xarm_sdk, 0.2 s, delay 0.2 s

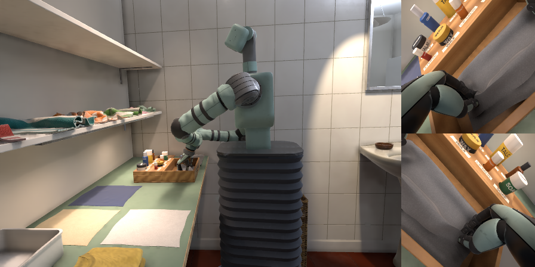R 384 -280 33, -21 -2 -98, 97 10 -21, 0, tips 14 35 103, 17 47 105, 4 47 104. L 363 -96 33, -22 -2 -98, -97 -9 22, 0, tips 17 -38 103, 18 -47 105, 4 -42 102. Base. Camera 14 1196 438, 19 -97 -14, -98 -19 -4
right.set_servo_cartesian([383.6, -279.9, 32.8, -167.6, 0.1, 95.7])
right.set_gripper_position(0)
right.move_thumb(13.8, 35.3, 102.9)
right.move_index(17.1, 47.0, 104.8)
right.move_middle(3.6, 46.8, 104.3)
left.set_servo_cartesian([363.4, -96.1, 33.0, 167.5, 0.3, -84.6])
left.set_gripper_position(0)
left.move_thumb(17.5, -38.1, 102.6)
left.move_index(18.3, -46.7, 105.2)
left.move_middle(4.2, -41.8, 102.2)
base.move(0.0, 0.0, 0.0)

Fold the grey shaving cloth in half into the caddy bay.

right.set_servo_cartesian([385.2, -279.6, 31.4, -167.8, 0.1, 95.7])
right.move_thumb(16.8, 61.3, 88.4)
right.move_index(16.5, 26.9, 94.6)
right.move_middle(4.3, 37.9, 100.2)
left.set_servo_cartesian([364.8, -96.2, 31.0, 168.0, 0.1, -84.6])
left.move_thumb(17.3, -63.4, 87.6)
left.move_index(16.4, -26.0, 94.6)
left.move_middle(4.2, -37.0, 99.6)
